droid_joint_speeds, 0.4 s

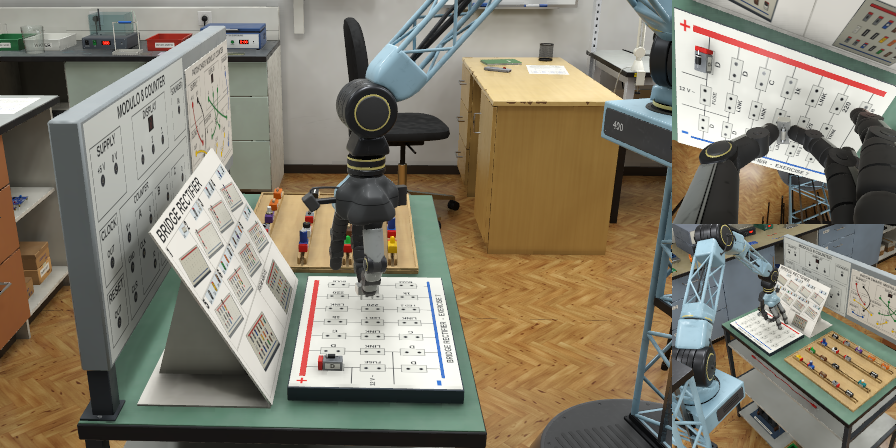R joints -28 51 -19 89 25 44 89, 781 210 102, 0 4 -100, -2 -100 -4, 11, tips 0 -19 175, 30 95 176, 0 15 177, -30 95 176. Torso joints 620. Camera 1096 1321 630, -22 -91 -35, -97 23 -1

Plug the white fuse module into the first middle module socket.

[-0.30, 0.22, -0.13, -0.40, 0.11, 0.18, 0.76, 1.00, 0.000, 0.000, 0.000, 0.000, 0.000, 0.000, 0.000, 0.000, 0.000, 0.000, 0.000, 0.000, 0.000]
